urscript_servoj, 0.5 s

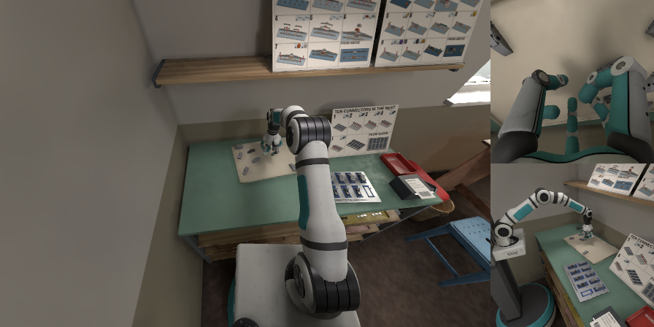R joints -4 53 69 -1 59 -32, 727 44 69, -1 -1 -100, 81 59 -1, 33, tips 0 -25 147, 25 -8 108, 14 20 147, -14 20 147, -25 -9 108. Torso joints 652. Base. Camera 21 188 794, 64 1 -77, 1 -100 0
servoj([-0.0675, 0.9210, 1.2048, -0.0092, 1.0232, -0.5608])
rq_move(201)
set_thumb([0.000, -0.025, 0.147])
set_index([0.025, -0.008, 0.108])
set_middle([0.014, 0.020, 0.147])
set_ring([-0.014, 0.020, 0.147])
set_little([-0.025, -0.009, 0.108])
set_torso([0.652])
set_base([0.000, 0.000, 0.0000])

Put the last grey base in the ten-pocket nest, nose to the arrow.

servoj([-0.1879, 1.1455, 0.8003, -0.0029, 1.1954, -0.3016])
set_middle([0.014, 0.020, 0.146])
set_little([-0.026, -0.008, 0.109])
